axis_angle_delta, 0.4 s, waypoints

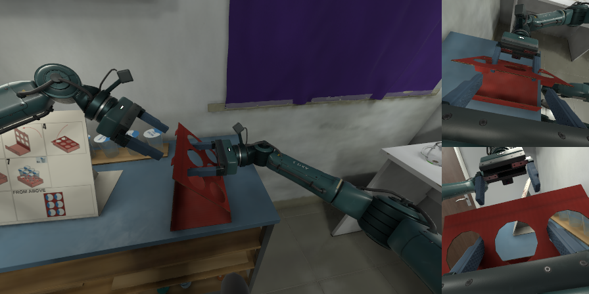R 473 112 905, -21 98 4, 98 21 0, 101. L 457 180 975, 16 -72 -68, -98 -21 0, 110. Base. Camera 116 6 1208, 81 5 -59, 7 -100 0

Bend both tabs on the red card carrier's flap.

right position: 0.0 0.3 -1.7; rotation: -0.99 -0.16 0.00 5.0; gripper: 9.1
left position: -0.2 1.2 -0.7
base: 0.0 0.0 0.0
